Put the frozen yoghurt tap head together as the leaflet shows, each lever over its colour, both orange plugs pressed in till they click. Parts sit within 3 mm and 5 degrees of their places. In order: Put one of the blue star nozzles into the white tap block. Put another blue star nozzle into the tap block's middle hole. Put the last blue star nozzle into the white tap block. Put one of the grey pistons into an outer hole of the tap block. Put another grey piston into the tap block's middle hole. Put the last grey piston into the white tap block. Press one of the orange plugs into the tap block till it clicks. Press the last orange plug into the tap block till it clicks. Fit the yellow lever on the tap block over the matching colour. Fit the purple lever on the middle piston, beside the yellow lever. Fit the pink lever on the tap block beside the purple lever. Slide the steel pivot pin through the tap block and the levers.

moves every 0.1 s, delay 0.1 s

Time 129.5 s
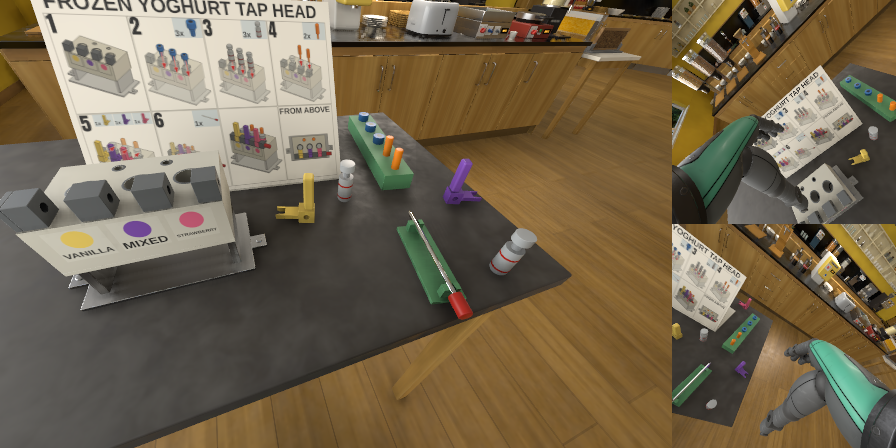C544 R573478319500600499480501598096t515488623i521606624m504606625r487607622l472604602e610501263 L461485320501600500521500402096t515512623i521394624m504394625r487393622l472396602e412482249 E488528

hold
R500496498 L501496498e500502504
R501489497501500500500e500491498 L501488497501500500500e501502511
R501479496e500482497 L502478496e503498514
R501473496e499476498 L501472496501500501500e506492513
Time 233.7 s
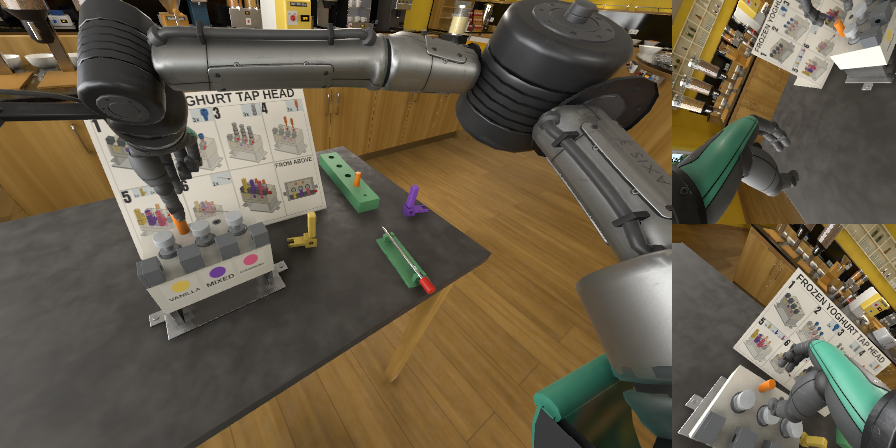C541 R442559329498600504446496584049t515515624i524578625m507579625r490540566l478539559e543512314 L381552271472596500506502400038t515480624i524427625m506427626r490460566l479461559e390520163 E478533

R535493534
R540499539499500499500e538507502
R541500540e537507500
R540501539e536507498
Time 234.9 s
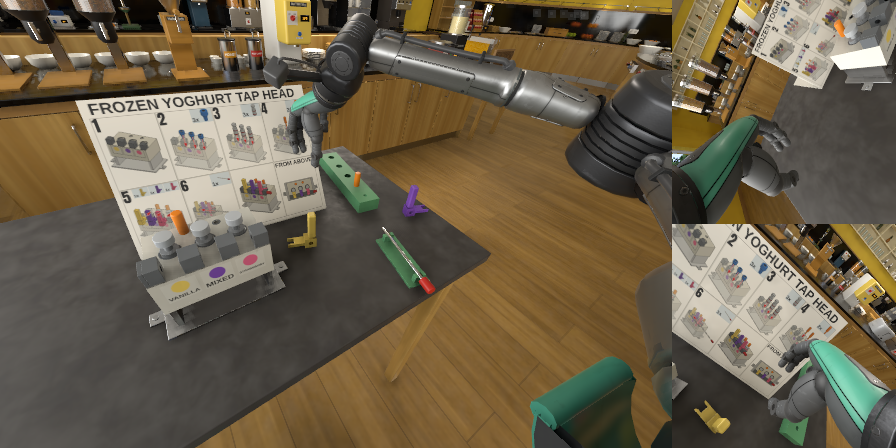C541 R489564376500600501446499584049t515515624i524579625m507579625r490540566l478539559e578523312 L381552270472596500506502400038t515480624i524427625m506427626r490460566l479461559e389520163 E478533

R537523536
R536522536500500500500
R537523535
R536523535
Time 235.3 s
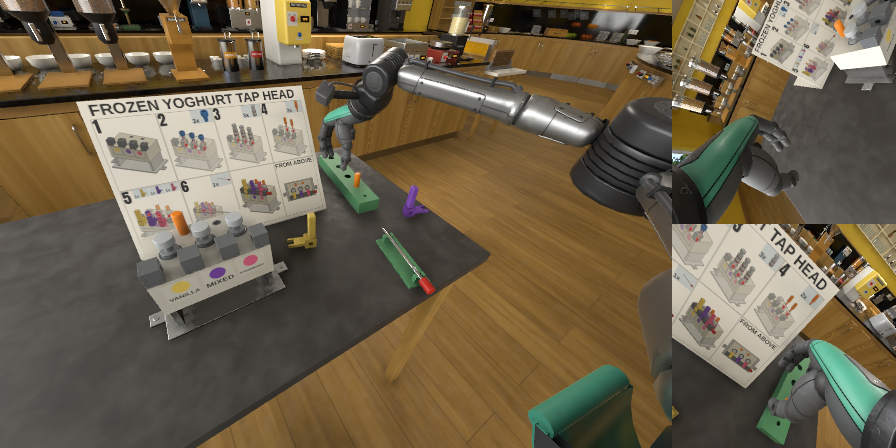C541 R504574390500600501446500584049t515515624i524579625m507579625r490540566l478539559e581529312 L381552271472596500506502400038t515480624i524427625m506427626r490460566l479461559e389520163 E478533

R534522534500500500500
R527517527
R519511518
R509505509500500500500
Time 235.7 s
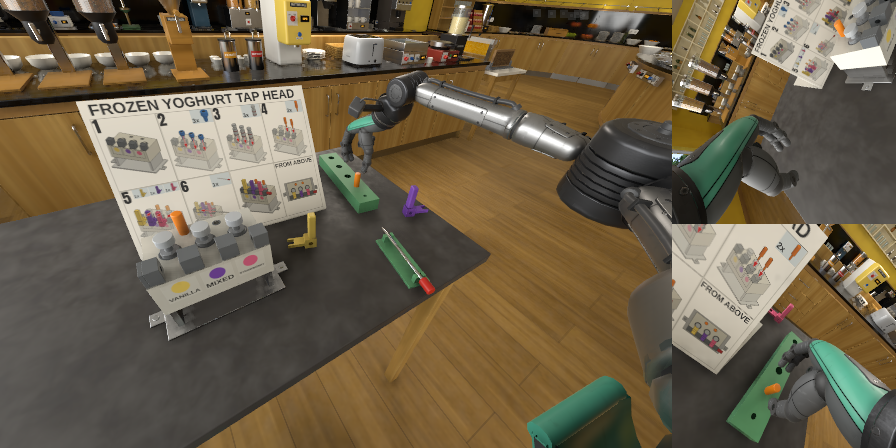C541 R516581402500600500446500584049t515515624i524579625m507579625r490540566l478539559e579533312 L381552271472596500506502400038t515480624i524427625m506427626r490460566l479461559e389520163 E478533

R503502503
hold
R500499500
hold
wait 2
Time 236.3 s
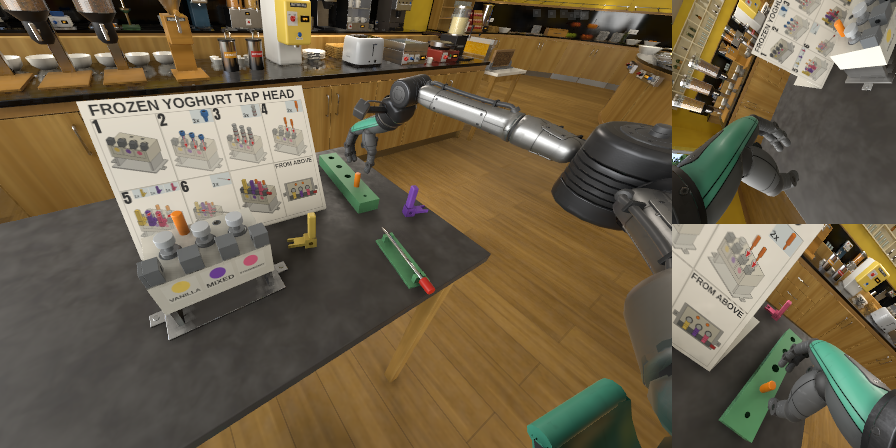C541 R517582403500600500446500584049t515515624i524579625m507579625r490540566l478539559e579534313 L381552271472596500506502400038t515480624i524427625m506427626r490460566l479461559e389520163 E478533

R500509500t500506500i500495500m500494500e500499500
R500518501t500511500i500489500m500488500
R501521501t500512500i500489500m500488500
R500517501t500511500i500489500m500487500
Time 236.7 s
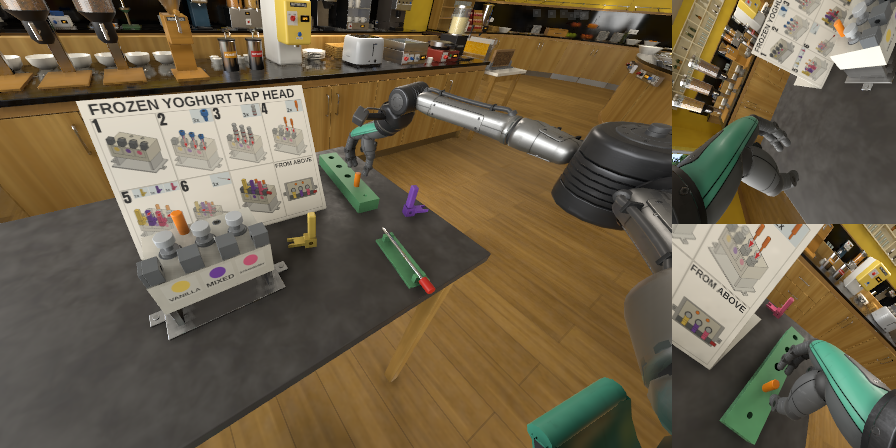C541 R517587403500600500446500584029t515524624i524569625m507568626r490540566l478539559e579535313 L381552270472596500506502400038t515480624i524427625m506427626r490460566l479461559e389520163 E478533

R500511500t500510500i500489500m500488500
R500507499t500509500i500490500m500494499
Rt500503500i499495500m500496499
Ri499500500
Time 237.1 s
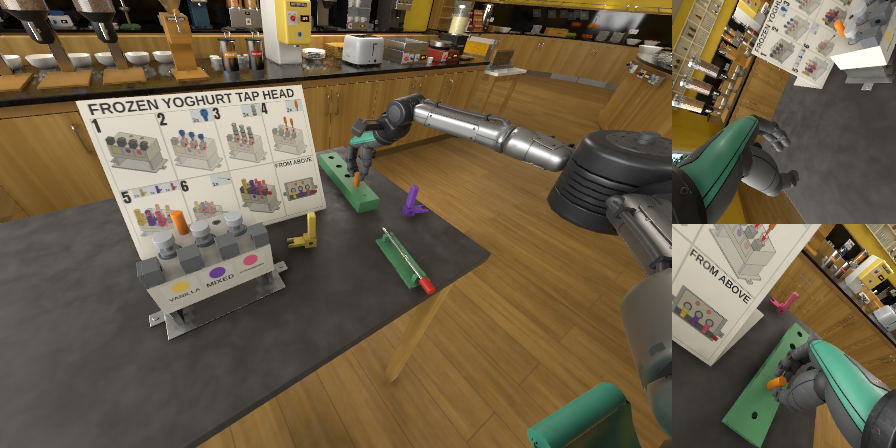C541 R517591403500600500446500584010t515533625i524558625m507559625r490540566l478539559e579536313 L381552271472596500506502400038t515480624i524427625m506427626r490460566l479461559e389520163 E478533

Rt501510496i499496498m499493497r500500499l501500499
Rt502521492i498491496m499489495r500500497l501500497
Rt502522491i498490496m499489495
Rr500500497l501500497
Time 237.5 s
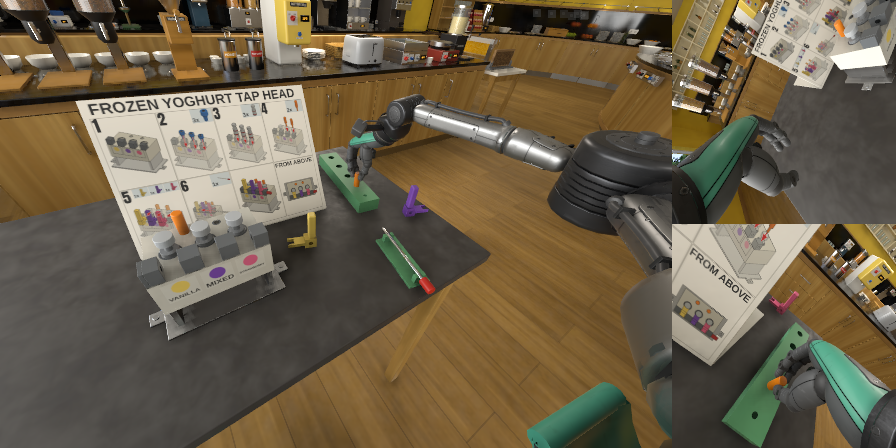C541 R517591403500600500446500584007t515535624i523558625m506557625r490540564l479539557e579536313 L381552270472596500506502400038t515480624i524427625m506427626r490460566l479461559e389520163 E478533

Rt502521491i498489496m499488495r500500497l501500498
Rt502521491l500500498
Rt502522491r500500497l500500498
Ri498488496m500488494l500500498
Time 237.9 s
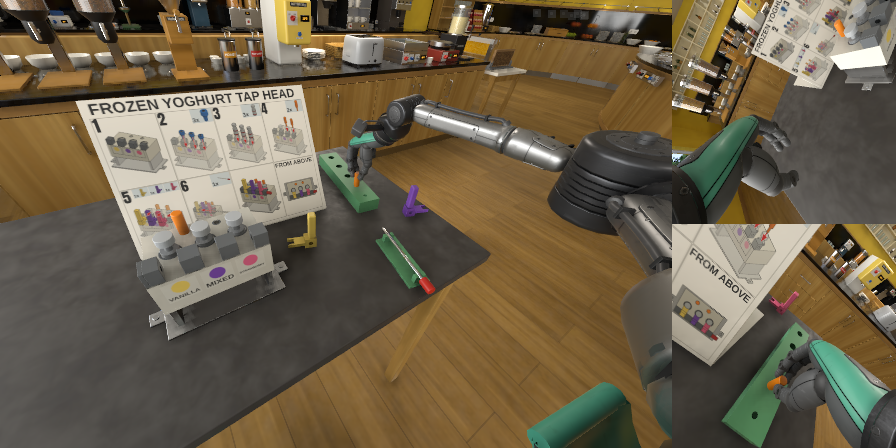C541 R517591403500600500446500584006t515536623i523558625m505557625r490540560l479539554e579536313 L381552270472596500506502400038t515480624i524427625m506427626r490460566l479461559e389520163 E478533

Rt502523491r500501497l500501498
Rt502523490i498488495l500501498
R500499500t502524490m499487494r500501498
R500496500
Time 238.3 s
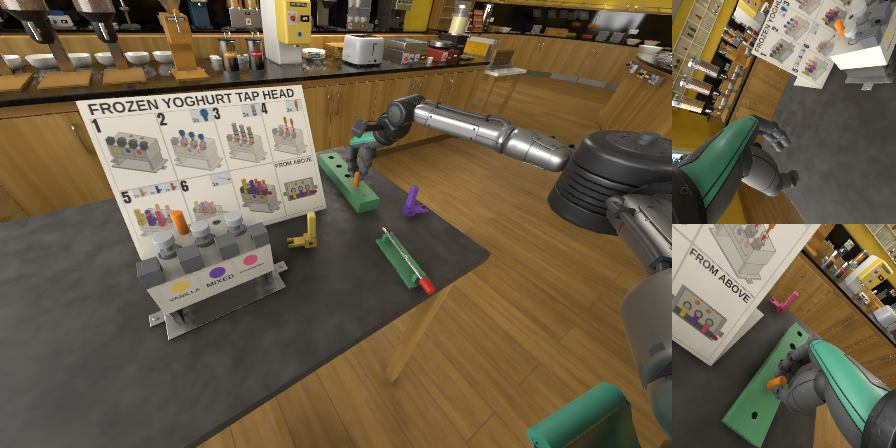C541 R517591403500600500446500584006t515535623i524557625m506557625r490541558l479540552e579536313 L381552270472596500506502400038t515480624i524427625m506427626r490460566l479461559e389520163 E478533

R500488500r500501499l500501499
R500478499
R498469497
R494464493t501524490r499501499
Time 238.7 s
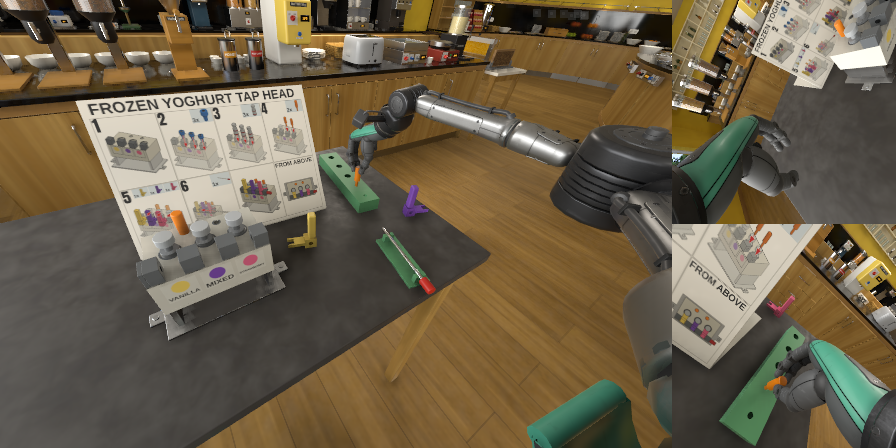C541 R517583402500600500446500584006t515535623i524557625m506556625r490542557l478541551e579534313 L381552270472596500506502400038t515480624i524427625m506427626r490460566l479461559e389520163 E478533

R484465483
R474469473e504484497
R466474465e503484497
R463478461e500485498
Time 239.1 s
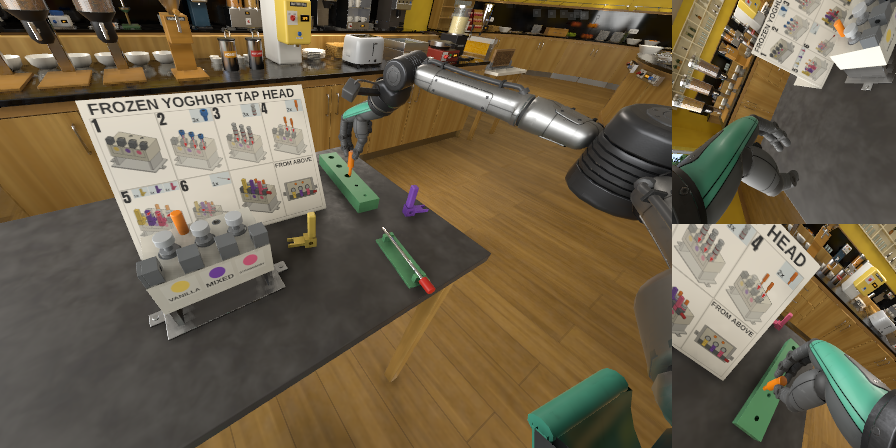C541 R507570393500600500446500584006t515535623i524557625m506556625r490543556l478542551e581527312 L381552270472596500506502400038t515480624i524427625m506427626r490460566l479461559e389520163 E478533

R461479460
R461480460
R461480460
R461480460
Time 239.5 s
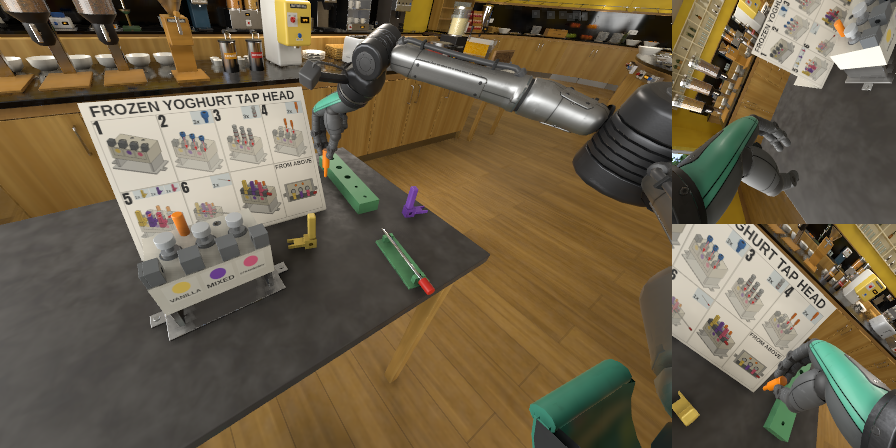C541 R491562377500600500446500584006t515535623i524557625m506556625r490543556l478542551e578523312 L381553271472596500506502400038t515480624i524427625m506427626r490460566l479461559e389520163 E478533

R462479460e484484503
R462481459e480483502
R461484459500501500500e477483503
R460490458
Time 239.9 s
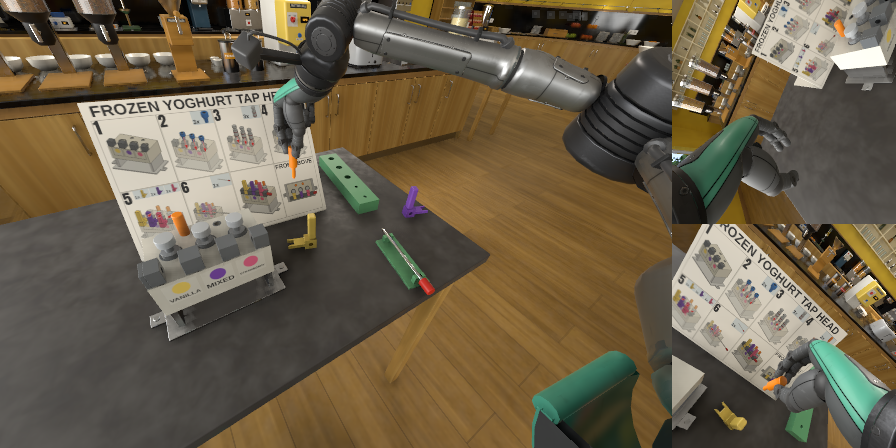C541 R476555360500600500446500584006t515535623i524557625m506556625r490543556l478541551e571517313 L381552271472596500506502400038t515480624i524427625m506427626r490460566l479461559e389520163 E478533

R459494458
R459501458
R460507459e468494503
R462512461e469493501
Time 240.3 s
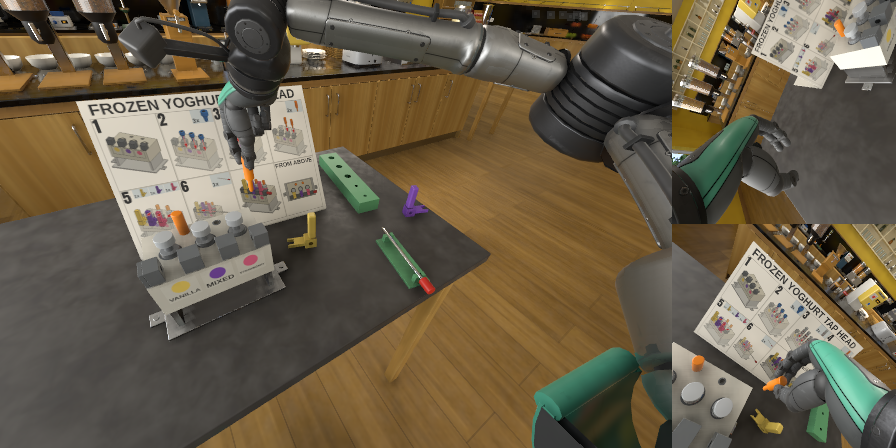C541 R459554343500600500447500585006t515535623i524557625m506556625r490543556l478541551e558513315 L381552271472596500506502400038t515480624i524427625m506427626r490460566l479461559e389520163 E478533

R471513470
R480510479
R490506489
hold
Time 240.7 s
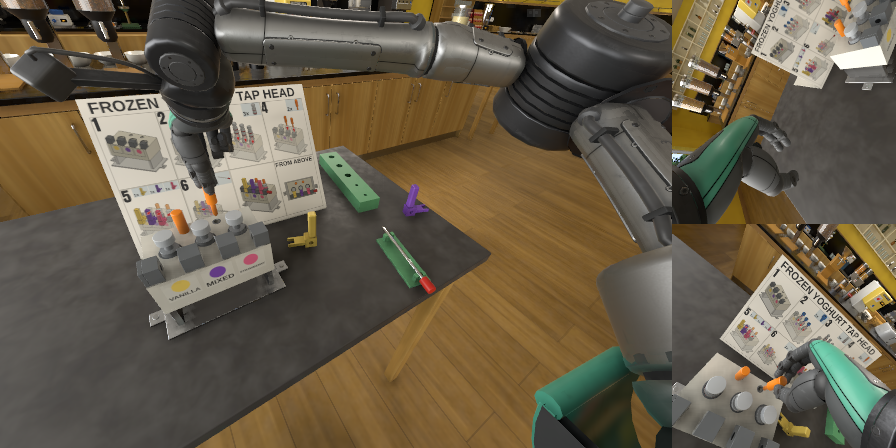C541 R450558333500600500447500585006t515535623i524557625m506556625r490543556l478541551e550512315 L381552270472596500506502400038t515480624i524427625m506427626r490460566l479461559e390520163 E478533

hold
hold
Rt500524490m499487493
hold
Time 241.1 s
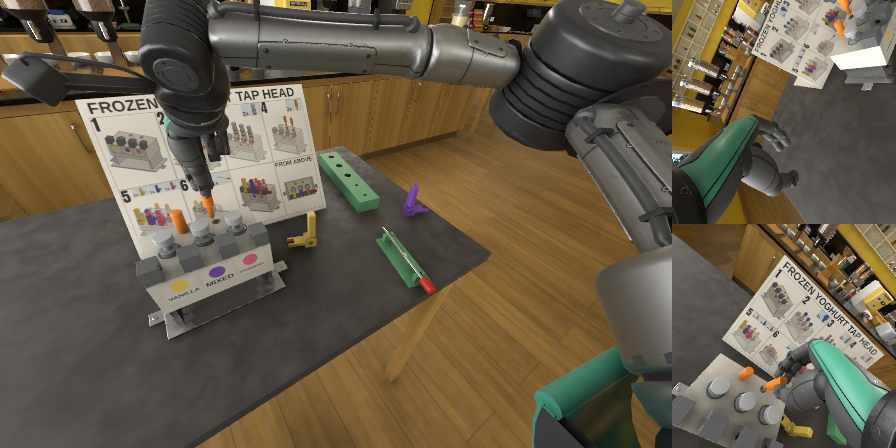C541 R450558333500600500447500585006t514536623i524557625m505556625r490543556l478541551e550512315 L381552270472596500506502400038t515480624i524427625m506427626r490460566l479461559e389520163 E478533

hold
R501500499503500500500
R501501499505500500500
R500504499505500500500
